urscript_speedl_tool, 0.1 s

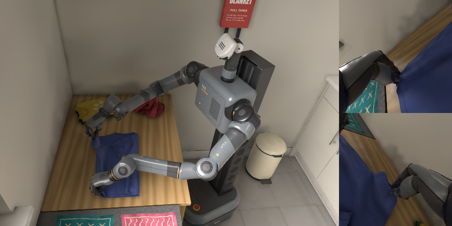R -338 1065 1024, -15 99 -2, -81 -13 -57, 0, tips 15 37 124, 24 48 124, 6 51 125, -13 47 121. L -252 1113 724, -15 99 -1, 98 15 12, 0, tips 16 -40 124, 24 -53 126, 6 -52 125, -13 -48 121. Base. Camera 1156, 5 65 76, 100 -8 0

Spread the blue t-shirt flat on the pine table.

speedl(in_tool([0.040, -0.067, -0.045, -0.07, -0.10, 0.00]), a=5) # right
rq_move(255) # right
set_thumb([0.000, 0.000, 0.000]) # right
set_index([0.000, 0.000, 0.000]) # right
set_middle([0.000, 0.000, 0.000]) # right
set_ring([0.000, 0.000, 0.000]) # right
speedl(in_tool([-0.002, 0.024, -0.018, 0.22, -0.04, 0.01]), a=5) # left
rq_move(255) # left
set_thumb([0.000, 0.000, 0.000]) # left
set_index([0.000, 0.000, 0.000]) # left
set_middle([0.000, 0.000, 0.000]) # left
set_ring([0.000, 0.000, 0.000]) # left
set_base([0.000, 0.000, 0.00])
